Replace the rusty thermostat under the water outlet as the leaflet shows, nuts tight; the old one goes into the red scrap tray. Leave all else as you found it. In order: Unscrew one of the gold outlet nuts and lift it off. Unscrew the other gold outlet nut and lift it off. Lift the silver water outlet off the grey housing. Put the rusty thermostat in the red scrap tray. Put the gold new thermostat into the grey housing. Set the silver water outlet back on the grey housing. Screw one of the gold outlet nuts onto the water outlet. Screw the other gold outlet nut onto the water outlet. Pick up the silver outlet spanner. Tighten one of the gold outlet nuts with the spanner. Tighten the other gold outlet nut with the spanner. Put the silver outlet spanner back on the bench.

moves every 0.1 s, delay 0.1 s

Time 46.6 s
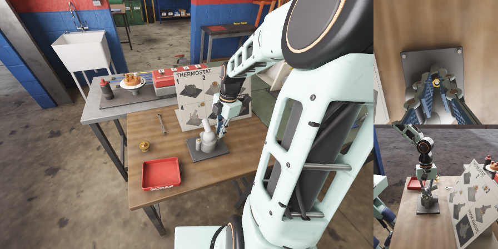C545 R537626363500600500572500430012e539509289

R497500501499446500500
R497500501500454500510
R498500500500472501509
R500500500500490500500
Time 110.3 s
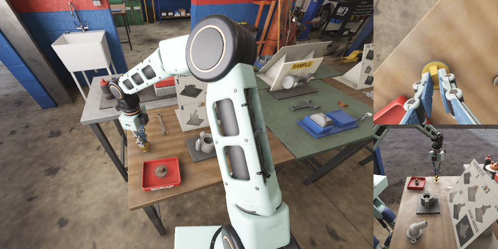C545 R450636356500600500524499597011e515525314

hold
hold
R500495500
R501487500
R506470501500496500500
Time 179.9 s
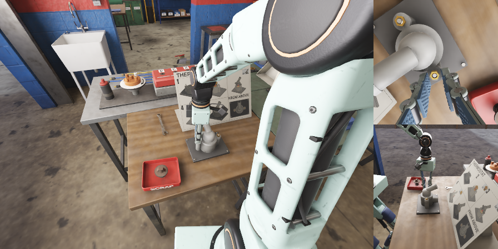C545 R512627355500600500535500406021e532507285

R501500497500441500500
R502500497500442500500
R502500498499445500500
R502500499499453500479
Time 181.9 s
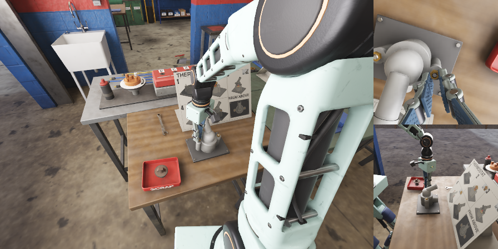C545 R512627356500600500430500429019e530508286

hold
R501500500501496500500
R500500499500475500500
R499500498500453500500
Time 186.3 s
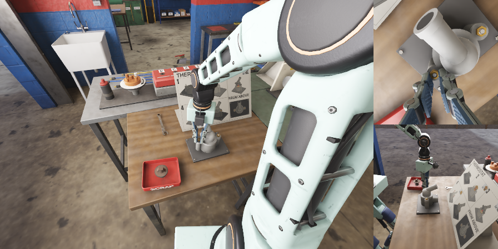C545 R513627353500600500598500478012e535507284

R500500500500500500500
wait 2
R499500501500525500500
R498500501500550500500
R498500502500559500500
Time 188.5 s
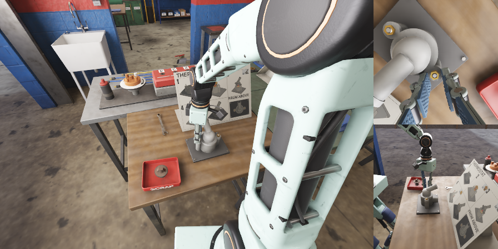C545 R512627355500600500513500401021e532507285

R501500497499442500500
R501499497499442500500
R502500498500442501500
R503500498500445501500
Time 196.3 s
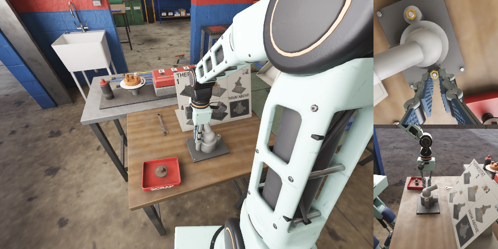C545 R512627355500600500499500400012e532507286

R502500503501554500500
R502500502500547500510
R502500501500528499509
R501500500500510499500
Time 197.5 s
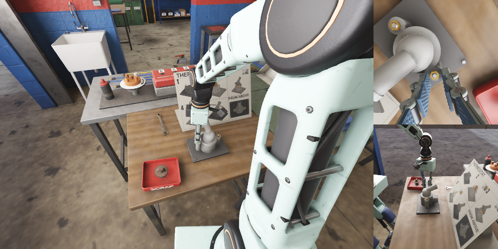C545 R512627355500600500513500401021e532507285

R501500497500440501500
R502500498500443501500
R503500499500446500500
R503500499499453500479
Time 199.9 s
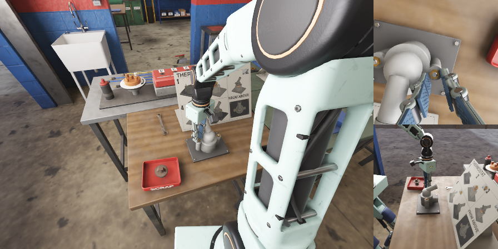C545 R513627356500600500429500430021e530508286

R500500498500475500500
R499500498500453500500
R499500497500443500500
R499500497500442500500
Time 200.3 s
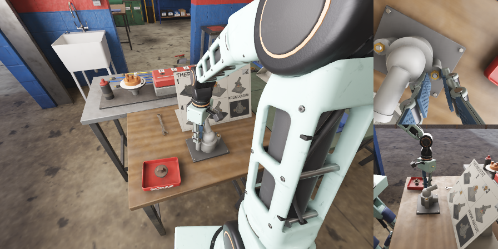C545 R512627356500600500469500405021e531507285

R500500497500441500500
R501500497500441500500
R501500497499441500500e509500499
R502499497499442500500
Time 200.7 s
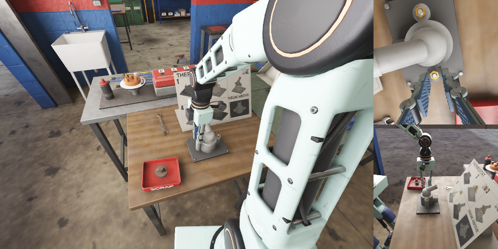C545 R512627354500600500555500416021e533507285

R503500498499446501500
R502500499500453501479
R501500500500472500500
R501500500500490499500
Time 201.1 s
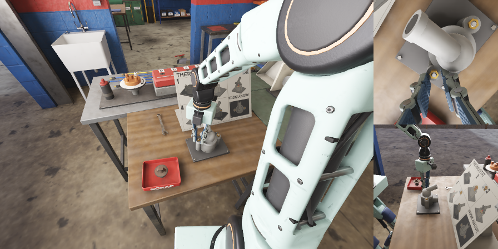C545 R513627354500600500597500477014e535507284

R500500500
hold
hold
hold
hold
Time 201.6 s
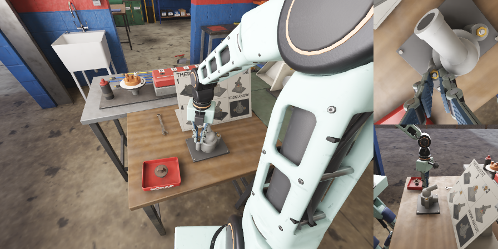C545 R513627354500600500598500479012e535507284

R499500500500522500500
R498500501500544500500
R498500501500552500500
R498500502501552500500
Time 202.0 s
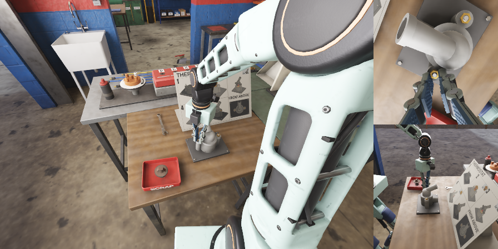C545 R513627354500600500574500433012e534507285

R499500502501553500500
R499500503500553500500
R500500503500552500500
R500500503501552500500
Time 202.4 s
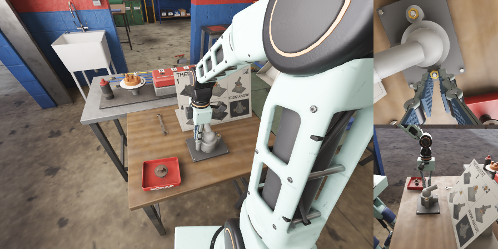C545 R512627355500600500505500400012e532507285

R501500503501552500500
R501500502501552500500
R502500502500547499500
R502500501500542499500
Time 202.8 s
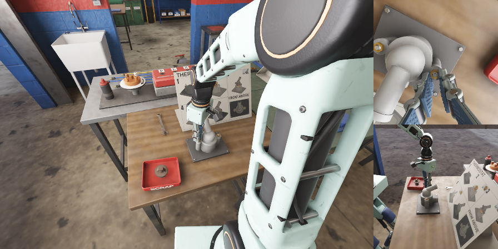C545 R513627356500600500429500430012e530507286

R501500501500526500500
R501500500
hold
hold
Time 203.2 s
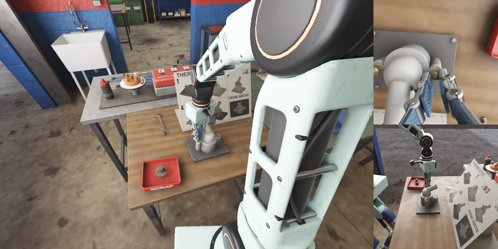C545 R513627356500600500419500441012e529507286

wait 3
R501500499
hold
hold
R501500499500500500510
R501500499500500500504
hold
hold
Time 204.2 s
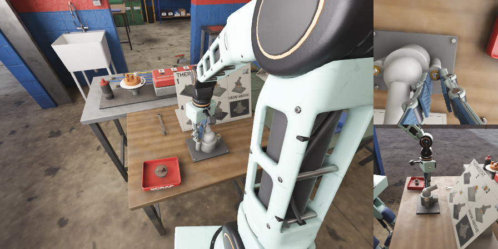C545 R513627356500600500420500441016e529507285

R501497500
R501491500
R500487501500488499514
R499486502500466500500
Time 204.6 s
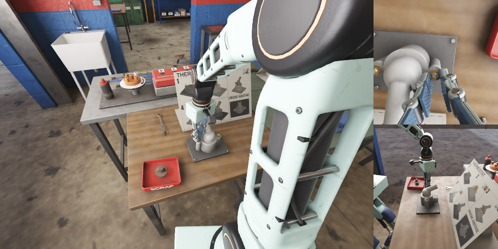C545 R513625356500600500421500439016e530507284

R496491503500451500500
R492493505500446500500
R486494507500445500500
R482495509500445500500e503503511
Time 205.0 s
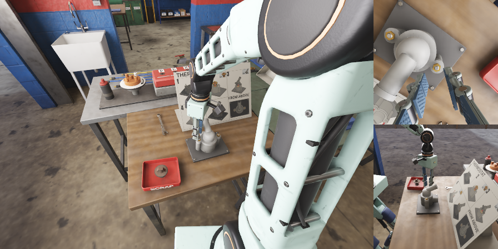C545 R510620358500600500481500402030e530507285

R478496511500444500500
R475497513499445500500
R472498514499445500500
R472498514500446501500
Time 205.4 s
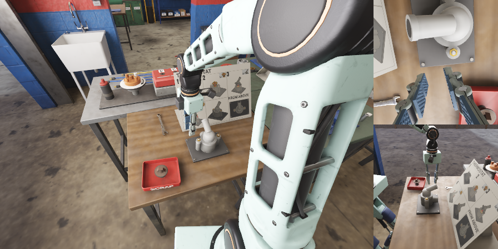C545 R499619364501600500569499427030e530510292

R472498514500446501500
R472498514500446500500
R470498515500445500500
R471498515500445501500
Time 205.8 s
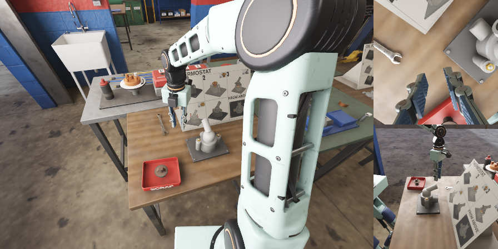C545 R488618369501600500600499491030e529514301

R471498516500445501500e501516526
R472499516500446500500e500518527
R472499516500445500500
R472500516500445500500
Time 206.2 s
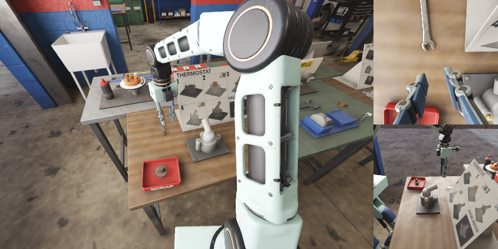C545 R474617377500600500566500575030e528522313

R472500516500445501500
R473501517500445501500
R476502519500446500500
R477504520500446500500
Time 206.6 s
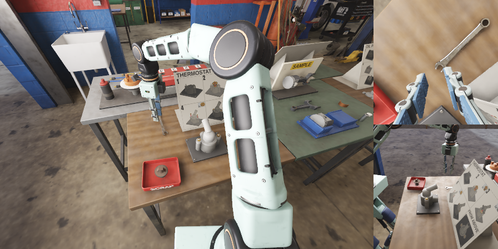C545 R463617383500600499499501600030e524533324

R479507522500445500500
R484509524501445501500
R491513526501446501500
R498517529501445501500e491534520
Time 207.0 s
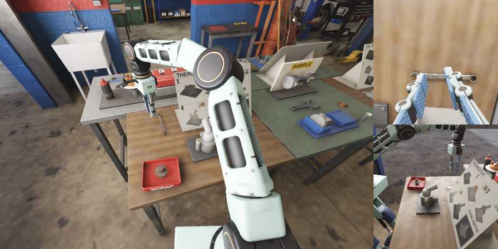C545 R455621395500600500419500559030e517547333

R505522531500446500500
R511525532500446500500
R512523528501453500500
R511517521501466500500
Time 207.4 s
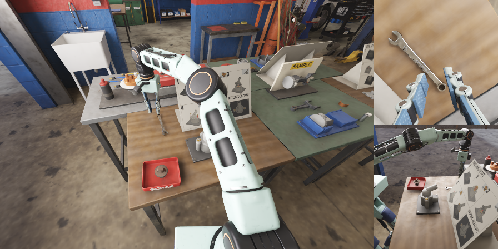C545 R459631408500600499401500485030e514563339

R507509512501480500500
R503504505501491500500
hold
hold
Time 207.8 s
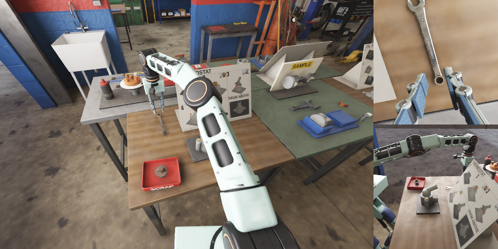C545 R461634411500600500406500466030e513565340

hold
hold
hold
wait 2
R499507499
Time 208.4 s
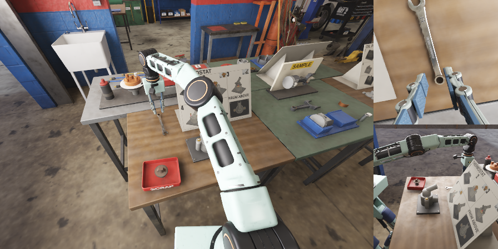C545 R461634411500600500406500467030e513565340

R499514498
R500522498
R501526498500501500500
R500522499
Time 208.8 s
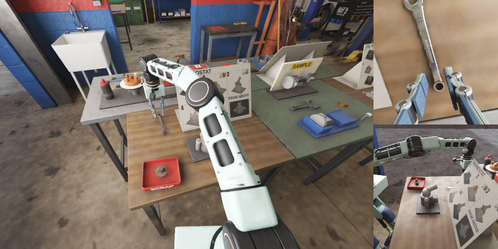C545 R461644410500600500405500468030e515567341

R500514500
R500506500
R500502500
hold
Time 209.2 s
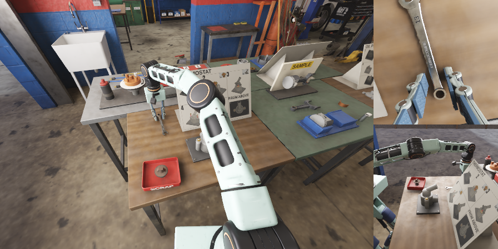C545 R461646410500600500405500468030e515568342

R500502500500500500470
hold
hold
hold
hold
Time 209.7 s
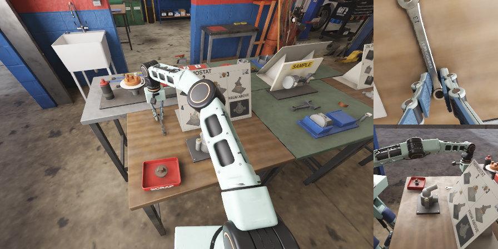C545 R461646410500600500405500468013e516568342

hold
hold
hold
R500496500
R501489499500499500500
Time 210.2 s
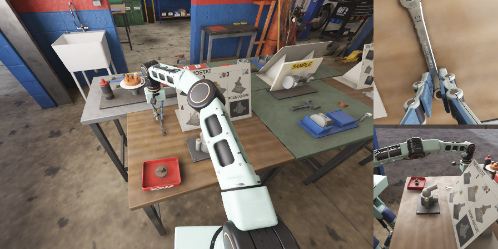C545 R461645410500600500405500468012e516568341

R505472493500495500500e512484497
R511457485500490500500
R521452474499490500500
R528456464498492500500
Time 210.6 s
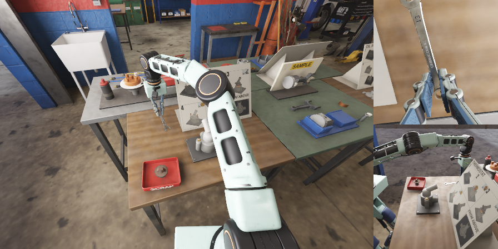C545 R466630404500600501410501457012e526555338

R535461462
R539464464
R546467469498504500500
R551470476498509500500e540471470
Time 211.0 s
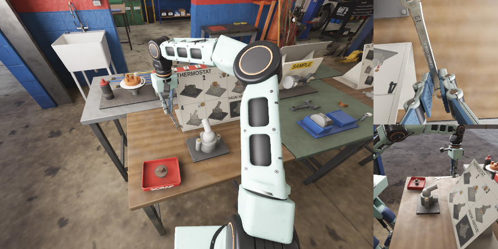C545 R483614389500600501410501456012e545536326

R556475484498513500500e537477470
R559479491498516500500e532481470
R562485498499519500500e527487474
R562491504499520500500
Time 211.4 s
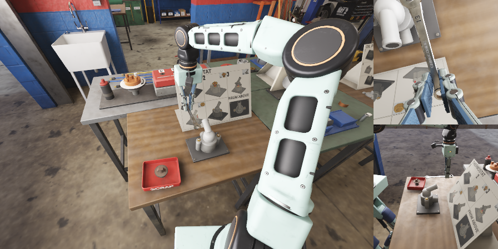C545 R512604384500600501402500481012e560527313

R564500509499522500500
R562509511499524500500
R558519511500526499500
R556528511500528499500
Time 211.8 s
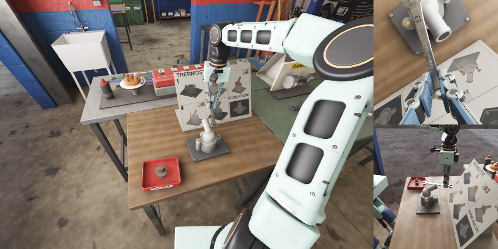C545 R535608388499600500401499513012e569527308

R551535510500531499500
R545537509500532499500
R534530507501526499500
R521519504501517499500
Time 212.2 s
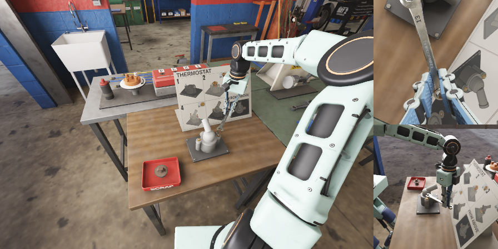C545 R556624392500600500418500557012e574531309

R509509501500508499500
R503503500
R500500500500500500500
hold
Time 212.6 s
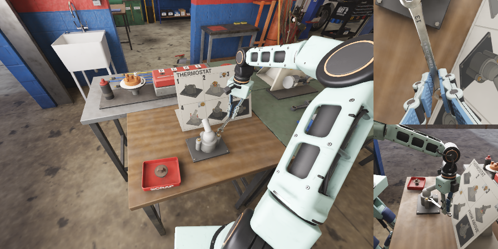C545 R557625393500600500421500561012e574532310

hold
R498500500
R497500498500499500500
R497500496
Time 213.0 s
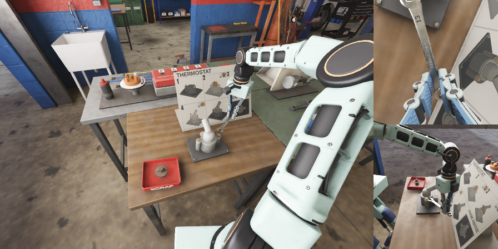C545 R556626392500600500420500560012e574532310

R498500495e504499497
R498501496
R499502496
R497501495
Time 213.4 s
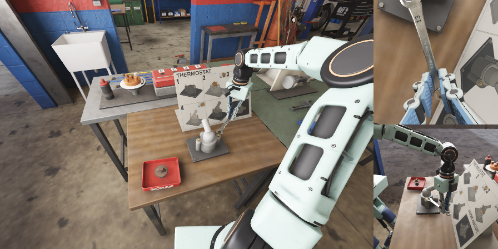C545 R556626390500600500420500560012e575531308

R497501494
R496501492
R495501490
R494501489
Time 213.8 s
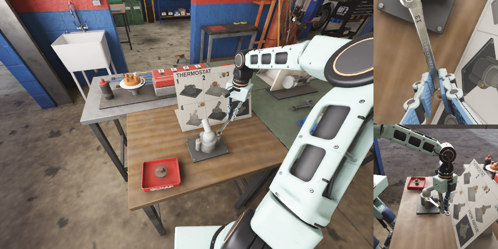C545 R555627388501600501420500561012e575530306

R494502489
hold
R500501500
hold
